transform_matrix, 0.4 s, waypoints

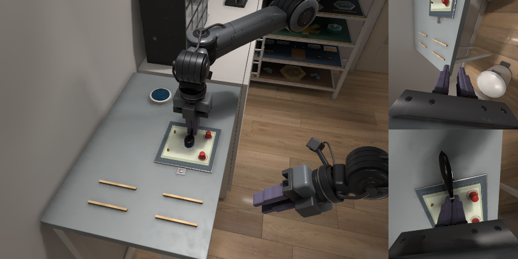R 309 -170 31, 0 0 -100, -83 56 0, 5. L 259 134 90, 62 -36 -69, -60 35 -72, 20. Base. Camera 498 385 641, -23 -65 -72, -94 33 0
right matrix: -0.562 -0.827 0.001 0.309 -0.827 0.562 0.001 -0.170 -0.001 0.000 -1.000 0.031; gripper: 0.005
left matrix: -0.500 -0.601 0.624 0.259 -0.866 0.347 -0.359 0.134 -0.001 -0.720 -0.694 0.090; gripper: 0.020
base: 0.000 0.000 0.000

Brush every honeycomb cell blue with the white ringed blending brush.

right matrix: -0.563 -0.826 -0.001 0.298 -0.826 0.563 -0.002 -0.161 0.002 -0.001 -1.000 0.029; gripper: 0.000
left matrix: -0.500 -0.602 0.623 0.259 -0.866 0.346 -0.361 0.135 0.002 -0.720 -0.694 0.090
